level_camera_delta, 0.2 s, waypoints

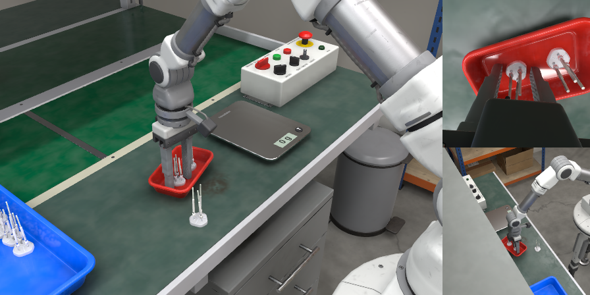R -86 614 785, 0 100 0, 70 0 71, 36. Camera 629, 0 57 82, 100 0 0

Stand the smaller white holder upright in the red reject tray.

R500445500500501500500
